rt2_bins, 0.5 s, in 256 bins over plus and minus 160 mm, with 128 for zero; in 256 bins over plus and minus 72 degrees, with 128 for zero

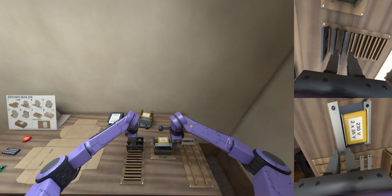R 474 -235 968, 0 0 -100, 99 -17 0, 19. L 534 6 960, 0 0 -100, -98 17 0, 26. Base. Camera 138 -14 1565, 82 -13 -56, -16 -99 0

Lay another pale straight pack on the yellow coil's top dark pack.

0 130 128 104 128 128 128 255 128 128 108 128 128 128 185 128 128 128
